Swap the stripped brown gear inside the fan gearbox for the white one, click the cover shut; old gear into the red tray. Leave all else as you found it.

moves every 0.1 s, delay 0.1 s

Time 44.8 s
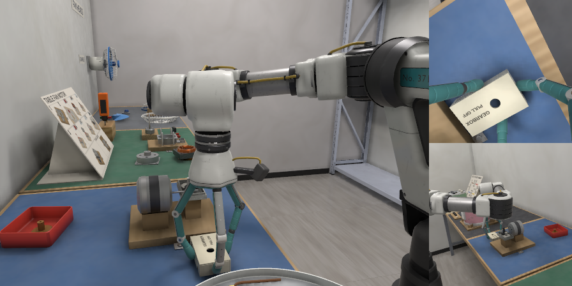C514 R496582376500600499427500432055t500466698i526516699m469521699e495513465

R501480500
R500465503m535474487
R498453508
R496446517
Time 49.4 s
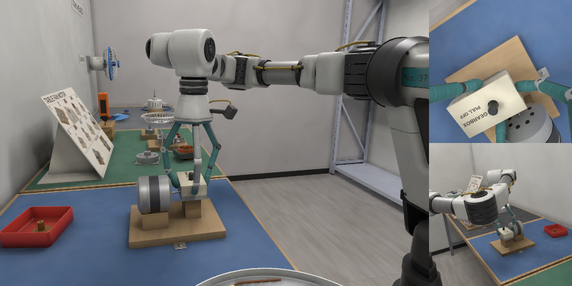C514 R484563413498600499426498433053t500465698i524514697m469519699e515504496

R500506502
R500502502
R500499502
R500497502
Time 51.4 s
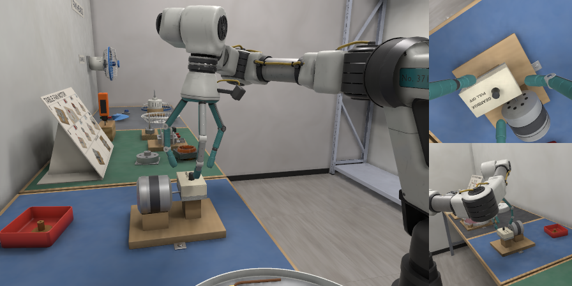C514 R486548414484599498427487433078t500454699i539523699m461523699e518498499

R526471502497500518500
R523479502498500513500
R516488501
Re508496506
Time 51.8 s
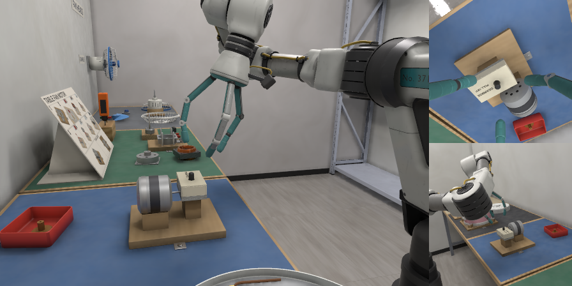C514 R492540415467594495431472433078t500455699i539523699m460523699e523494503

hold
R501499499
hold
hold
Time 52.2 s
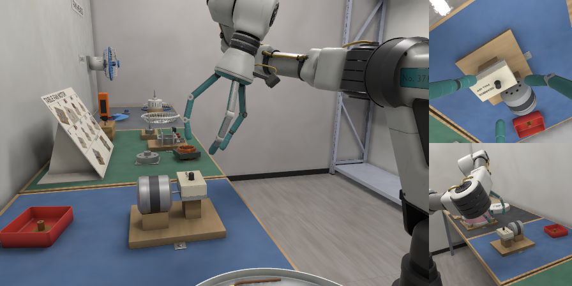C514 R493539415466594495431472434078t500455699i539523699m460523699e524493503

hold
hold
hold
hold
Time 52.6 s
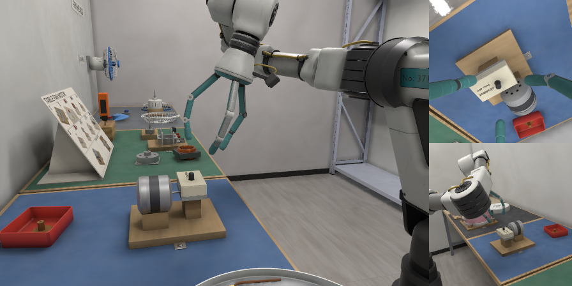C514 R493539415466594495431472434078t500455699i539523699m460523699e524493503

hold
hold
hold
hold
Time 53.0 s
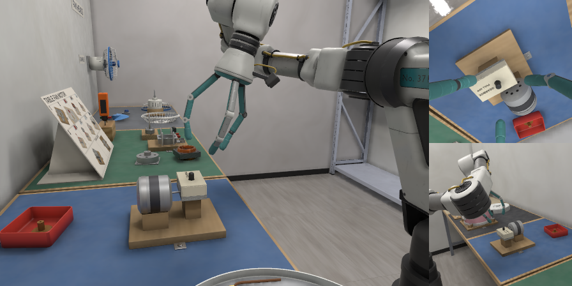C514 R493539415466594495431472434078t500455699i539523699m460523699e524493503

done
